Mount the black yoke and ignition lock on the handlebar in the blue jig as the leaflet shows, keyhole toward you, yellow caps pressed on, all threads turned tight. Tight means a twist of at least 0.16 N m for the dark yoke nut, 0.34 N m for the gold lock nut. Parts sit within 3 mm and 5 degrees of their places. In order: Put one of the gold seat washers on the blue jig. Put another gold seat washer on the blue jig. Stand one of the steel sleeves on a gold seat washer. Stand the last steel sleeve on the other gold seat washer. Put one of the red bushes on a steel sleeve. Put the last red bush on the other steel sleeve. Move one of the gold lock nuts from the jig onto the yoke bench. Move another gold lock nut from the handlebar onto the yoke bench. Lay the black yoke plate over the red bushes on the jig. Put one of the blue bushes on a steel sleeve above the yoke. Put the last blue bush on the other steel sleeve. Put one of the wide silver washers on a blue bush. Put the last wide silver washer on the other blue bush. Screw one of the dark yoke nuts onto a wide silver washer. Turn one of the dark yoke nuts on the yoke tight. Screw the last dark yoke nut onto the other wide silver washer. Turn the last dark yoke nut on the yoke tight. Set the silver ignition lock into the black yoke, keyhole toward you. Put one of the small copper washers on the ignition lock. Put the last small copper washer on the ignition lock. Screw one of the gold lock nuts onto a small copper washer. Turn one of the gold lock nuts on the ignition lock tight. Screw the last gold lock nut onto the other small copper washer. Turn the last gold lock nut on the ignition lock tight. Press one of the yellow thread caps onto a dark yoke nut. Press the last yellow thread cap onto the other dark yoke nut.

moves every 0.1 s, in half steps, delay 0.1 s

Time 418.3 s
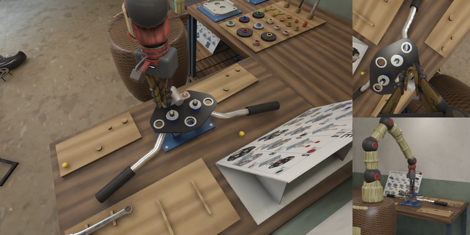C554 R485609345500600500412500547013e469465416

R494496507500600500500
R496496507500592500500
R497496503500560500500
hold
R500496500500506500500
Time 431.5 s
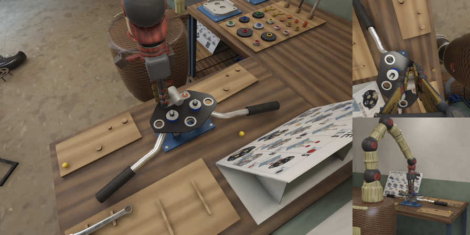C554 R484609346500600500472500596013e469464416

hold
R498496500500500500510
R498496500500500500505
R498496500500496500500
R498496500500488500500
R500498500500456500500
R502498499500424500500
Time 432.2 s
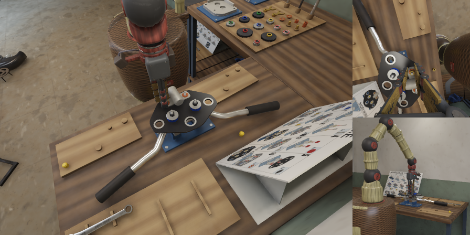C554 R484609346500600500469500595022e469464416

R503498497500406500500
R505496497500402500500
R505496497500402498500
R504496499500408498500
R502498500500440500500
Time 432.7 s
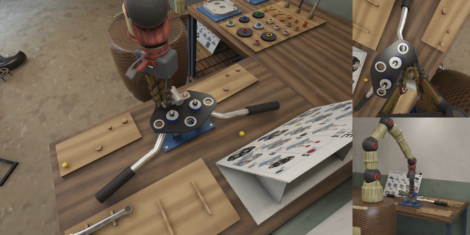C554 R486609345500600500411500546018e469465415

hold
hold
hold
R500498502500500498490
hold
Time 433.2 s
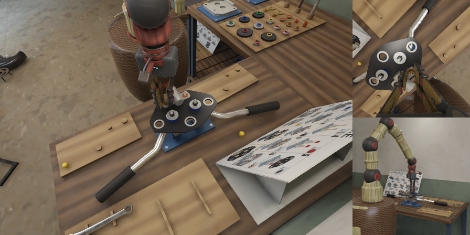C554 R486609345500600500402500521018e469465415

R498496501498502500500
R498496501
R500496502500504500500
R500498502500512500500
R497498503500542500500
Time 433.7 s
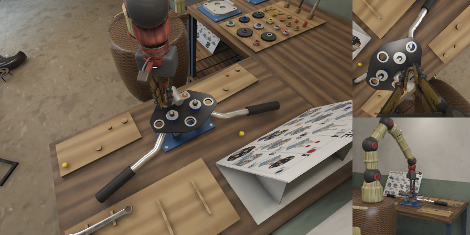C554 R486609345500600500403500523014e469465415

R493498504500576500500
R493498504500596500500
R492498506500600500500
R494496507500598500500
R494496507500592500500
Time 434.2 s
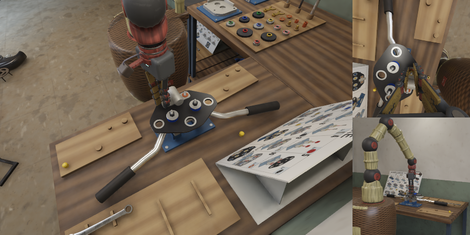C554 R485609346500600500441500581013e469464416

R497496505500560500500
hold
hold
hold
R498496500500500500510
R498496500500500500505
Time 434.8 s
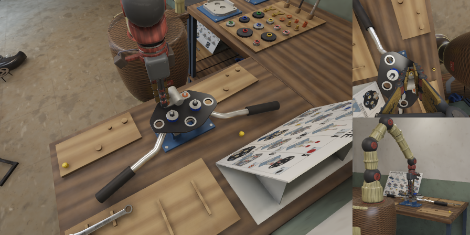C554 R484609346500600500472500596013e469464416

R498498500498498500500
R500498500498488500500
R500496498500456500500
R503498497500424500500
R503498497500406500500
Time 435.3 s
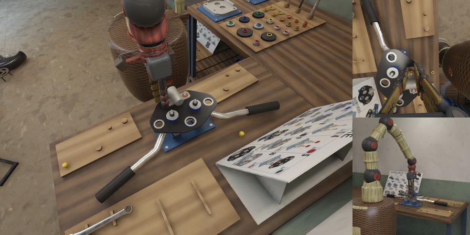C554 R484609346500600500453500588018e469464416

R505498497500402500500
R505496497500402500500
R504496499500408500500
R504496501500440500500
R501498502
